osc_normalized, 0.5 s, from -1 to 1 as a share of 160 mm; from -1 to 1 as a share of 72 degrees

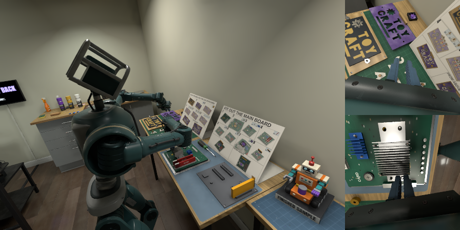R 369 160 43, 0 0 -100, -98 -19 0, 7. L 488 531 188, 42 52 -75, 77 -64 0, 18. Base. Camera 110 -732 643, 29 89 -36, 92 -36 -13

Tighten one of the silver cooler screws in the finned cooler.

[0.000, 0.000, 0.000, 0.005, 0.002, -0.004, 0.58, 0.000, 0.000, 0.000, 0.000, 0.000, 0.000, 0.68, 0.000, 0.000, 0.000]
